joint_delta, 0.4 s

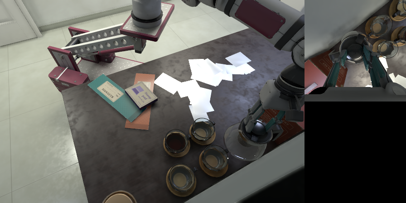R joints 51 68 36 34 140 -78 52, 864 -521 145, 3 -16 -99, -99 -14 -1, 45. Torso joints 324. Camera 640 -848 608, -18 54 -82, 95 33 0

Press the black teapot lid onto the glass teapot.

R501502500505499506503490
